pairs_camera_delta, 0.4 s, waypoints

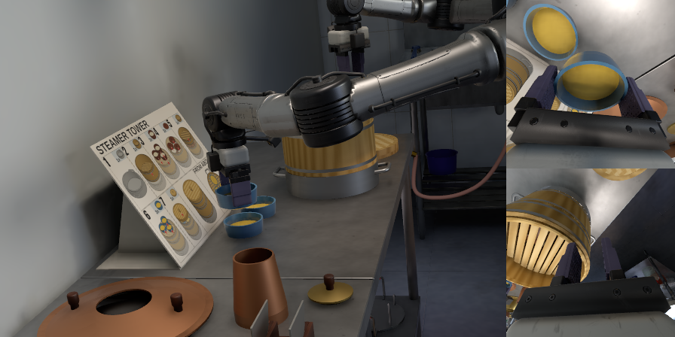R 256 -260 1844, 13 95 27, 87 -24 43, 32. L -35 50 1462, 12 96 27, 27 23 -94, 87. Base. Camera 557, -13 -95 -27

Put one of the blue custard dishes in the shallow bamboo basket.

R: position x=+14 y=+21 z=+84 rotation rx=+3.0 ry=+24.2 rz=+6.7 grip=+13 | L: position x=+59 y=-124 z=+71 rotation rx=-1.0 ry=-8.4 rz=-2.6 grip=-13 | base forward=+0 left=+0 turn_left=+0.0
